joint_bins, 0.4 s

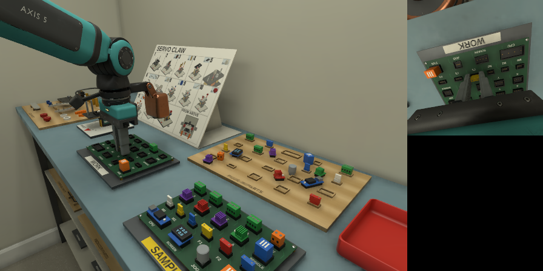R joints -11 -3 116 0 67 25, 592 100 37, 0 0 -100, 26 97 0, 18. Camera 216 -405 313, 77 52 -38, 56 -83 0

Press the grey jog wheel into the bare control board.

128 128 128 128 128 128 77
